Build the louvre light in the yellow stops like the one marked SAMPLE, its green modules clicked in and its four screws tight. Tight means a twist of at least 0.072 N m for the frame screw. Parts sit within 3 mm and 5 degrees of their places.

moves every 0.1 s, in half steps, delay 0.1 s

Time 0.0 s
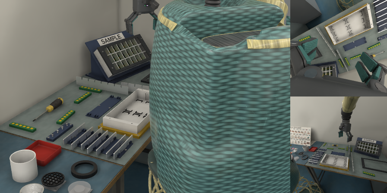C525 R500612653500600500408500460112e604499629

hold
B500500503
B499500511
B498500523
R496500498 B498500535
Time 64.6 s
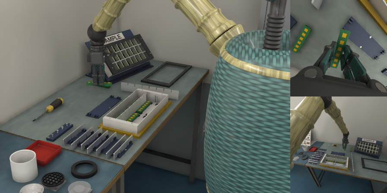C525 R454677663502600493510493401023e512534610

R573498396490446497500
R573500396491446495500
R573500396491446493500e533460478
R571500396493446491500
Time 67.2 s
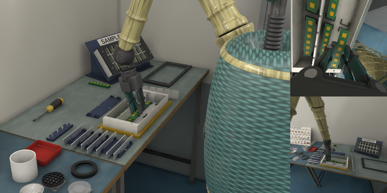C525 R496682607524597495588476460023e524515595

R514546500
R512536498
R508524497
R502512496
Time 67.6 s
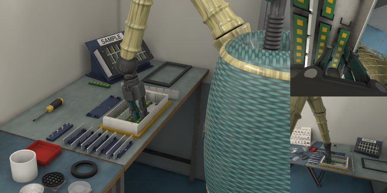C525 R499691606524597495588476459023e517520596

R499504496498500502500
R498502498494500503500
R500502500492500503500
R500502502494498503500e512504520
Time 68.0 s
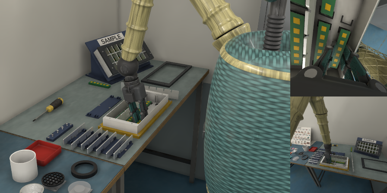C525 R499692606522597491588476460023e520521601

R498502502498498502510
R498502500500500498506
R500502500
hold
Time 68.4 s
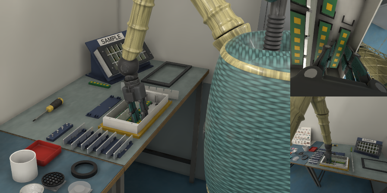C525 R498692606523597491589475460029e520521602

R500496500
R498480500
R496466500
R498474500
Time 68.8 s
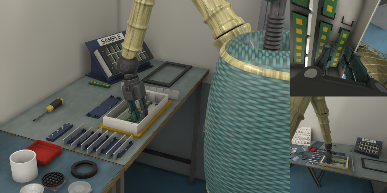C525 R498688606523597491589476460029e523518601

hold
hold
R500502500500500500478
hold
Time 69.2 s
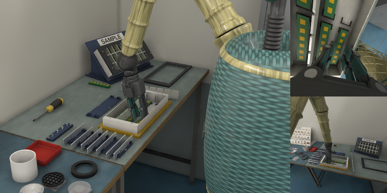C525 R498687607523597491589476460023e523518600

hold
hold
R500500498502500502500
R506504497506500515500
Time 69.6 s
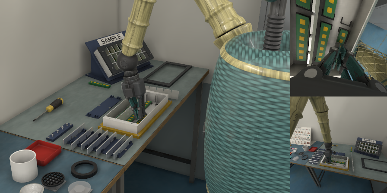C525 R498687607522597491589476460005e523518600

R513510496511500526500
R511516495509500523500
R504520497504500513500
R502524500501500504500
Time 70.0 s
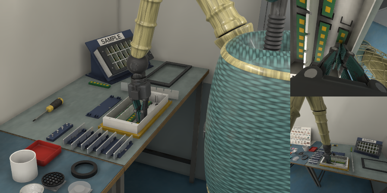C525 R499691606507600497591493459004e523516598

R502524500
R504524499
hold
R504524499
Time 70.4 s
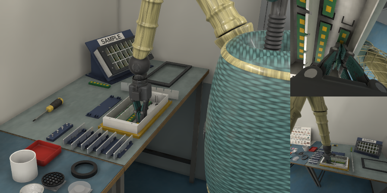C525 R499691606505600497591494459004e525517600

hold
R504522499502500496508
R504510499
R502494498501500494500
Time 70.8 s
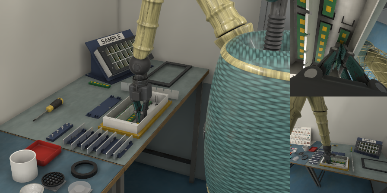C525 R500690606505600497591494459011e525516600

R498476502501500492500
R494460503499500490517
R488462502496500485500
R485476504492500483500
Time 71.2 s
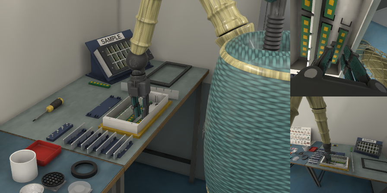C525 R498684606512599495591487460029e529513598

R489490507494500487500
hold
hold
hold
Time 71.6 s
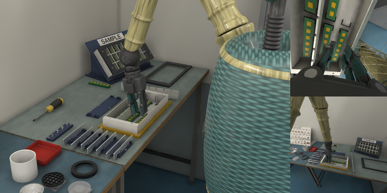C525 R497683607517598492590481460029e529514599

R490504485499500496495
R479508471497500494500
R478514467497500492500
R482522468497500492500
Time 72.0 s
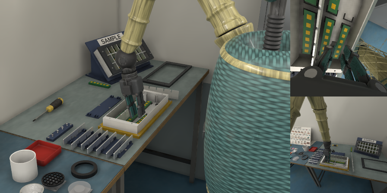C525 R494684602522597491589477460024e524516598

R493528479
R503528492
R504518499
hold
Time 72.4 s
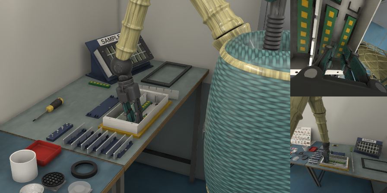C525 R493690599524597490588474461024e518520598

hold
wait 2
R502502498
R502504498
hold
